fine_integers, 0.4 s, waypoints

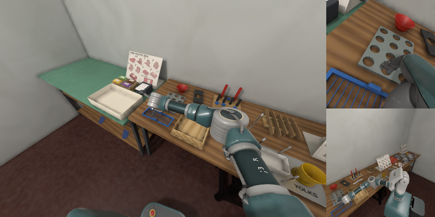R 632 201 78, 7 24 -97, 96 -27 1, 96, tips 15 -12 123, 24 106 124, 6 106 125, -10 40 66, -22 39 60. Base. Head 16 45. Camera 133 22 619, 68 19 -71, 27 -96 0
63238,20093,7769,-23697,-18046,-3061,9600,1483,-1250,12285,2407,10582,12428,648,10620,12489,-1018,4029,6576,-2173,3893,5976,0,0,0,2779,7865

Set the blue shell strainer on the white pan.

62316,20617,4617,-23607,-18138,-3041,9600,1467,-1262,12324,2399,10535,12439,645,10633,12488,-1027,4038,6495,-2151,3895,5988,0,-7,0,2766,7865
